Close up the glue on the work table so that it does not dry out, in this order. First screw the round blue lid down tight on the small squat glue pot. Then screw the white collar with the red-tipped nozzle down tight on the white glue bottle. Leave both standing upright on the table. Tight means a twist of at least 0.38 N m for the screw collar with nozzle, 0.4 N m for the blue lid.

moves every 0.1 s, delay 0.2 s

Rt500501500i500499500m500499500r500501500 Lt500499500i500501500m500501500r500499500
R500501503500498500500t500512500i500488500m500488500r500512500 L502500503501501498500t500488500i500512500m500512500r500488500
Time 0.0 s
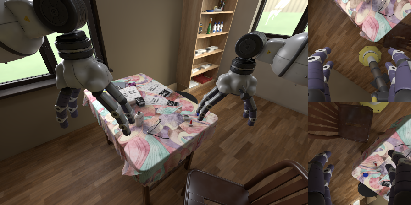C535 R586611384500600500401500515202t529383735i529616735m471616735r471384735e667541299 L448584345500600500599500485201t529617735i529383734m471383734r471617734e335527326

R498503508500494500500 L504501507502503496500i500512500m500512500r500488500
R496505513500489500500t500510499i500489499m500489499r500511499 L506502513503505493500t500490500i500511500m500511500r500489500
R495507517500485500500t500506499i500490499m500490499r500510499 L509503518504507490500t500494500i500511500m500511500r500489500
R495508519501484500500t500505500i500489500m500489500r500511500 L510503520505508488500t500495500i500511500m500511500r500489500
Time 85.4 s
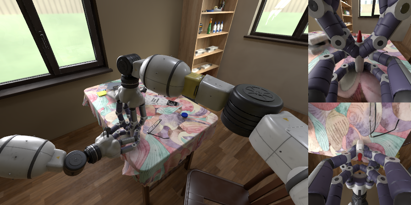C535 R466634393493599492577500436022t528478734i529525734m471509733r471491733e566558329 L470651396564520574575500434025t529524733i529474733m471475733r471525733e314578313

Rt501510497i499484495m500486494r500514494
Rt500499500i500501500m500501500r500499500
Rt500497500i500503500m500503500r500497500
Rt500496500i500504500m500504500r500496500
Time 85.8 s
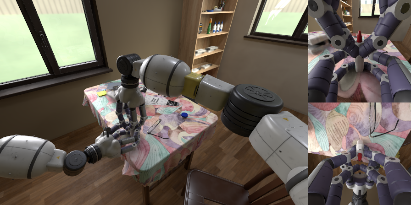C535 R466634393493599492577500436024t528477734i529526734m471510734r471490734e566558329 L470651396564521574576500435025t529524733i529474733m471475733r471525733e314578313

Rt501488500i500511500m500519500r500480500
Rt501491500i500513500m500519500
Rt501497500i500507500m500516501
R500499500t501499500m500510501r500491501
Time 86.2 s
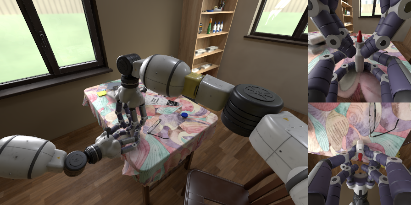C535 R466634393493599492576500435041t529468734i529534734m471521734r471478734e567558329 L470651396564520574576500435025t529525733i529474733m471475733r471525733e315578313

R500492500t500496500m500508500r500492500
R500483500m500506500r500494500
R501471500
R502463499
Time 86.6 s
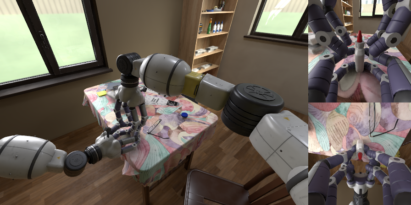C535 R466630393493599492576500435050t529463734i529538734m471537734r471463734e566556329 L470651396563521575576500435025t529525733i529474733m471475733r471525733e315578313

R504459498
R508459496
R515465493 L501498504
R523469490 L502496509
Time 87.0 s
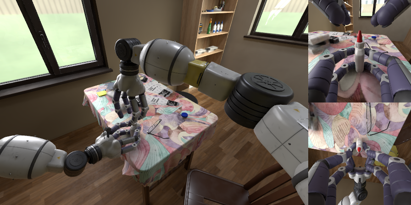C535 R468614392493599493576501435051t529462734i529538734m471538734r471462734e568547329 L470651396563520575576500435025t529525733i529474733m471475733r471525733e315578313

R529474487 L503496515
R532478485 L504497520
R531483486 L504499523
R529486488 L504500524
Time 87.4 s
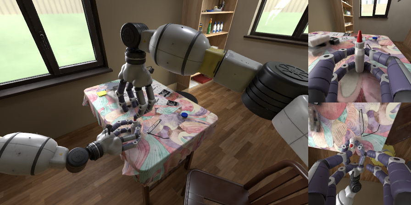C535 R479602387493600494576502435051t529462734i529538734m471538734r471462734e582542329 L471650402563521575576500435025t529525733i529474733m471475733r471525733e316577315

R522489490 L503501522
R516492492 L503501522
R510496495 L502502518
L501503512
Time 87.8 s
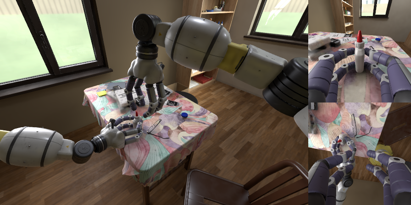C535 R488597383492599494576502435051t529462734i529538734m471538734r471462734e592540329 L472650411564520574576500435025t529525733i529474733m471475733r471525733e319577318

L500503505
hold
hold
hold
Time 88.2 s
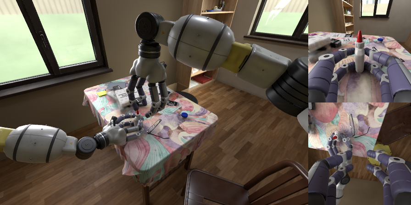C535 R490596382493599492576501435051t529462734i529538734m471538734r471462734e594540328 L473651416564521574576500435025t529525733i529474733m471475733r471525733e321578320

Lt500479492i501535484m501533485r501470488
Lt500491497i500515495m500515495r500487496
Lt500501500i500499500m500499500r500501500
Lt500502500i500497500m500497500r500502500
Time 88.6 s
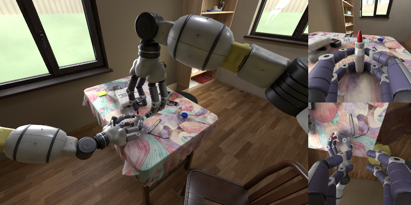C535 R490596382493599492576500435051t529462734i529538734m471538734r471462734e594540328 L473651416563521575576500435026t529525733i529474733m471475733r471526733e321578320

Lt500504500i500496500m500496500r500504500
Lt500511500i500490500m500490500r500510500
Lt500511501i500490501m500489501r500511501
Lt500507501m500492501r500508501
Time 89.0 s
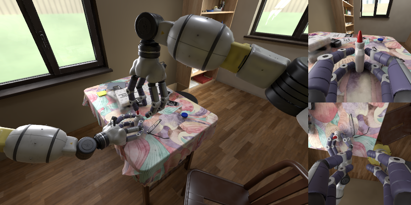C535 R490596382493599492576500435051t529462734i529538734m471538734r471462734e594540328 L473651416563521575576500435033t529529734i529470734m471471733r471529734e321578320

hold
L496500494i500499500
L490500487e490496491
L482499479
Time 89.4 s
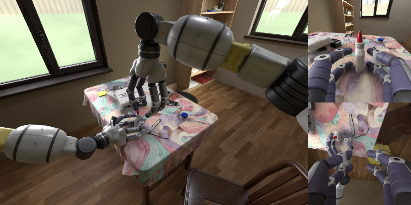C535 R490596382493599492576500435051t529462734i529538734m471538734r471462734e594540328 L473651415563521575576500435051t529539735i529461735m471462734r471539735e320578320

L478497474
L477494471
L478489471
L481481475
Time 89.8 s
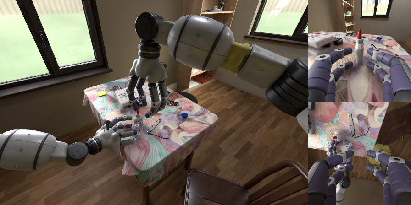C535 R490596382493599492576501435051t529462734i529538734m471538734r471462734e594540328 L465650406563521575576500436051t529539735i529461735m471462734r471539735e315577313

L483475478
L485473482
L487475484
L491480488
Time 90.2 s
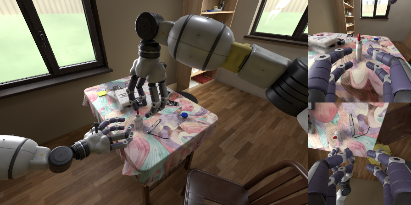C535 R490596382492599492576501435051t529462734i529538734m471538734r471462734e594540328 L456640394563521575577500436052t529538735i529461735m471462734r471539735e302572298

R500500500 L493485492
L496490496
hold
hold
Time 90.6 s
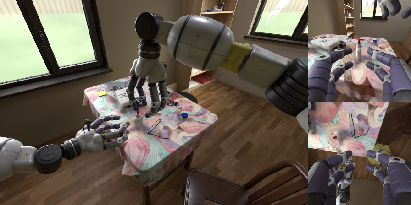C535 R490596382493599492576500435051t529462734i529538734m471538734r471462734e594540328 L453634390563521575576500435052t529538735i529461735m471462734r471539735e298569291

hold
hold
hold
hold
hold
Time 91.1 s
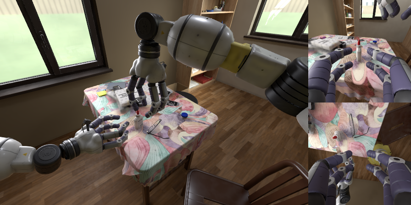C535 R490596382493599492576500435051t529462734i529538734m471538734r471462734e594540328 L453634390563521575576500435052t529538735i529461735m471462734r471539735e298569290

hold
hold
hold
hold
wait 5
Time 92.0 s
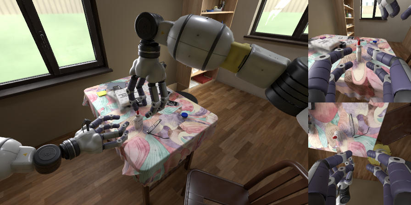C535 R490596382493599492576500435051t529462734i529538734m471538734r471462734e594540328 L453634390563521575576500435052t529538735i529461735m471462734r471539735e298569290

hold
hold
hold
hold
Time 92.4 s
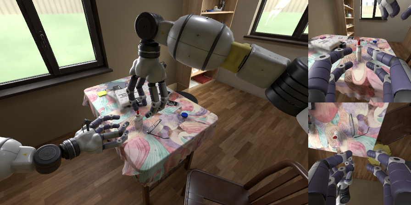C535 R490596382493599492576500435051t529462734i529538734m471538734r471462734e594540328 L453634390563521575576500435052t529538735i529461735m471462734r471539735e298569290

done
